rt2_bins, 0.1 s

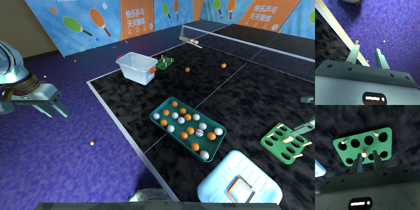R 395 -653 845, 1 -1 -100, 53 -85 1, 31. L 397 367 983, 0 0 -100, 0 100 0, 46. Base. Head 0 50. Camera 171 0 1300, 64 0 -77, 0 -100 0

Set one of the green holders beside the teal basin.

0 124 129 128 128 128 128 160 128 128 128 128 128 128 148 128 128 128 128 128
